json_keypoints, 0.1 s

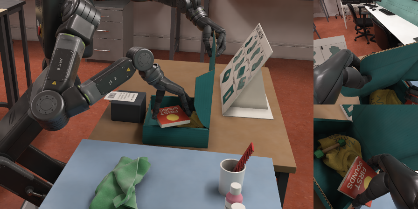R 265 -416 874, 0 -14 -99, 100 -1 0, 95, tips 15 -10 124, 21 100 125, 5 100 125, -12 99 122, -27 91 109. L 460 -310 1028, -29 -53 -80, -87 49 0, 0, tips 15 -38 124, 21 -51 126, 5 -51 123, -12 -50 120, -27 -50 109. Base. Camera -210 -1507 1468, 33 84 -43, 94 -35 3
{"right": {"points": [264.3, -399.0, 993.2, 206.9, -414.9, 874.1, 322.2, -416.3, 874.6], "thumb": [15.1, -10.5, 123.6], "index": [21.0, 99.6, 124.7], "middle": [4.6, 100.0, 125.4], "ring": [-12.2, 99.5, 121.6], "little": [-27.4, 90.9, 108.6]}, "left": {"points": [494.7, -247.2, 1123.7, 450.9, -305.5, 1028.0, 468.3, -315.3, 1028.0], "thumb": [15.2, -38.4, 124.5], "index": [20.8, -50.9, 125.8], "middle": [4.6, -51.2, 123.3], "ring": [-12.1, -50.4, 120.0], "little": [-27.3, -49.5, 108.8]}, "base": [0.0, 0.0, 0.000]}

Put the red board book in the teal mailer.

{"right": {"points": [289.4, -380.7, 990.2, 237.6, -389.9, 871.1, 337.4, -404.2, 871.5], "thumb": [15.5, 13.3, 127.5], "index": [20.1, 86.3, 126.7], "middle": [4.9, 91.8, 126.0], "ring": [-12.2, 98.0, 121.8], "little": [-27.8, 93.1, 107.5]}, "left": {"points": [495.0, -247.2, 1123.8, 451.0, -305.5, 1028.1, 468.5, -315.2, 1028.1], "thumb": [16.2, -60.4, 115.5], "index": [19.5, -36.2, 119.9], "middle": [4.7, -48.1, 122.2], "ring": [-12.0, -47.5, 118.1], "little": [-26.4, -49.5, 108.7]}, "base": [0.1, 0.1, 0.000]}
